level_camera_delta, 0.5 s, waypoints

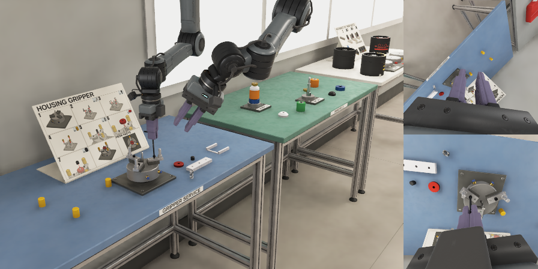R -180 557 1439, -1 100 0, -39 -1 -92, 4. L -53 381 1072, -55 82 15, -83 -55 -4, 22. Base. Camera 727, 0 36 93, 100 1 0

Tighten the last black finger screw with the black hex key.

R501501500500628500499 L500500500 B500500500
